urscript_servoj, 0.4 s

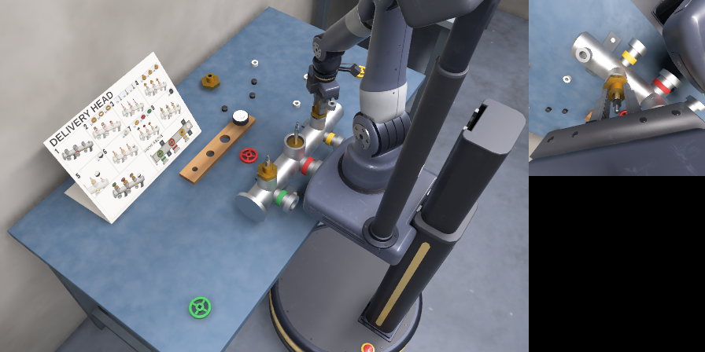R joints 25 17 127 0 36 98, 285 -106 979, 0 0 -100, -84 55 0, 26. Torso joints 578. Base. Camera -166 812 2026, 33 -48 -81, -81 -59 2
servoj([0.4398, 0.2902, 2.2188, -0.0006, 0.6350, 1.7110])
rq_move(196)
set_torso([0.578])
set_base([0.000, 0.000, 0.0000])

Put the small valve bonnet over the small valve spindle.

servoj([0.4399, 0.2948, 2.2087, -0.0036, 0.6425, 2.5454])
rq_move(254)
